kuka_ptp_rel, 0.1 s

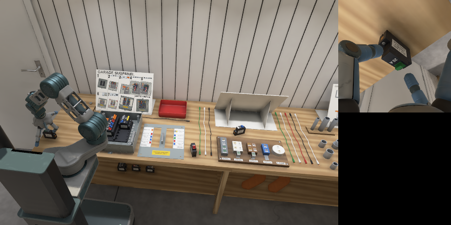R joints 38 -116 30 108 12 28 -17, 348 309 875, 23 18 -96, 2 98 19, 61, tips 0 -40 158, 124 0 138, 0 40 157, -124 0 138. Torso joints 594. Base. Camera -621 -589 1939, 76 9 -65, 13 -99 1

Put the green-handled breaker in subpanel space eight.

PTP_REL {A1 0.01, A2 0.04, A3 0.74, A4 0.22, A5 -0.11, A6 -0.96, A7 0.18}
GRIP(60.5)
